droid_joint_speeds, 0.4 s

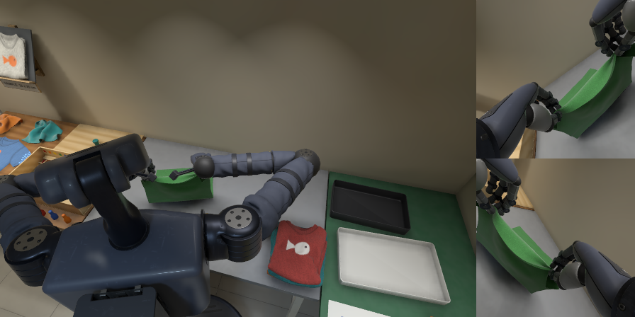R joints 80 48 -91 135 33 -80 79, 468 -110 202, 17 0 -99, 96 21 17, 0, tips 17 43 123, 20 60 127, 4 55 125, -13 50 122, -28 53 109. L joints 78 43 -89 132 33 -79 76, 474 82 201, 17 -1 -99, -95 27 -17, 1, tips 17 -43 122, 21 -59 126, 4 -59 125, -13 -52 122, -28 -55 109. Torso joints 709. Base. Camera -252 -196 1020, 69 -7 -72, -11 -99 -2

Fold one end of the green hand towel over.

[-0.21, 0.00, -0.09, 0.10, -0.11, -0.05, 0.12, 1.00, 0.000, 0.000, 0.000, 0.000, 0.000, 0.000, 0.001, -0.002, 0.000, 0.000, 0.000, 0.000, 0.000, 0.000, 0.000, -0.20, 0.01, -0.09, 0.10, -0.09, -0.05, 0.11, 1.00, 0.001, -0.003, -0.001, 0.000, 0.000, 0.000, 0.000, 0.000, 0.000, 0.000, 0.000, 0.000, 0.000, 0.000, 0.000, 0.000, 0.000, 0.000, 0.000]
